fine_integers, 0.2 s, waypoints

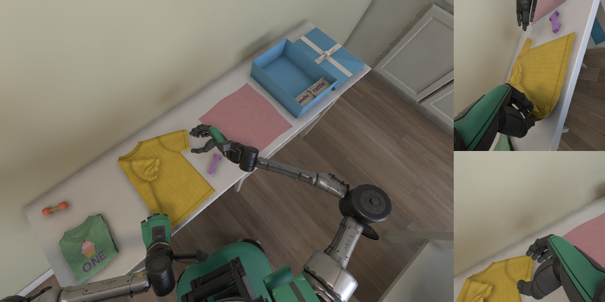R 642 -146 77, 30 82 -49, 94 -35 1, 50, tips 15 14 124, 21 79 125, 4 79 125, -12 79 122, -28 81 109. L 417 66 48, 10 34 -93, -96 27 0, 0, tips 15 -42 122, 21 -57 124, 4 -56 124, -12 -54 122, -27 -56 109. Base. Camera 339 -132 759, 31 -15 -94, -42 -91 1
64226,-14565,7747,-18899,-13230,-11113,4983,1452,1439,12437,2116,7906,12536,373,7938,12526,-1250,7920,12204,-2794,8120,10948,41671,6629,4808,-17150,22563,3097,0,1549,-4238,12175,2054,-5703,12436,411,-5630,12419,-1243,-5402,12172,-2735,-5602,10917,0,0,0

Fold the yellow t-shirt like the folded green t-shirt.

64234,-14602,7726,-18895,-13226,-11113,4977,1462,1476,12437,2110,7845,12537,378,7889,12521,-1246,7889,12206,-2788,8090,10945,41787,6027,4791,-16422,22023,3746,59,1558,-4533,12059,2037,-5344,12321,410,-5603,12412,-1244,-5395,12174,-2738,-5596,10918,0,0,1
